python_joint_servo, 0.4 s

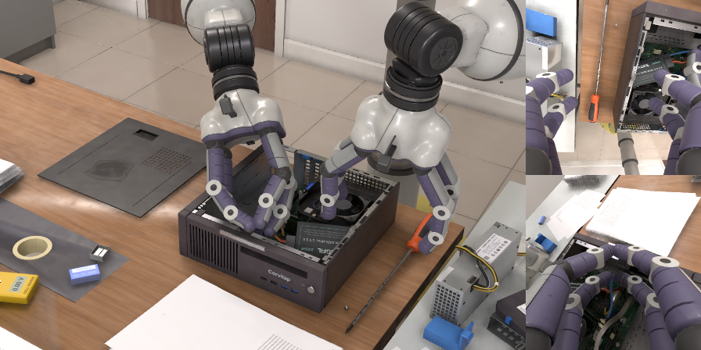R joints 77 -6 -83 41 80 -33 105, 1031 254 101, 51 61 -61, 57 -77 -29, 0, tips 29 -9 235, 29 10 236, -29 13 236, -29 -13 237. L joints 81 31 -68 53 -101 99 -56, 912 428 128, -3 -10 -99, 24 -97 9, 146, tips 30 86 235, 29 -86 234, -29 -86 235, -29 86 234. Torso joints 590. Camera 1924 924 930, -67 -50 -55, -61 79 2
right.servo_j([1.343, -0.099, -1.442, 0.720, 1.397, -0.582, 1.837])
right.gripper.move(0.000)
right.move_thumb(0.029, -0.009, 0.235)
right.move_index(0.029, 0.010, 0.236)
right.move_middle(-0.029, 0.013, 0.236)
right.move_ring(-0.029, -0.013, 0.237)
left.servo_j([1.411, 0.536, -1.182, 0.932, -1.762, 1.725, -0.971])
left.gripper.move(0.146)
left.move_thumb(0.030, 0.086, 0.235)
left.move_index(0.029, -0.086, 0.234)
left.move_middle(-0.029, -0.086, 0.235)
left.move_ring(-0.029, 0.086, 0.234)
torso.move(0.590)

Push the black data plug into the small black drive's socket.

right.servo_j([1.341, -0.098, -1.444, 0.725, 1.391, -0.580, 1.844])
right.move_thumb(0.029, 0.008, 0.227)
right.move_index(0.029, -0.016, 0.223)
right.move_middle(-0.029, -0.015, 0.224)
right.move_ring(-0.029, 0.016, 0.223)
left.move_index(0.029, -0.086, 0.235)
left.move_ring(-0.029, 0.086, 0.235)
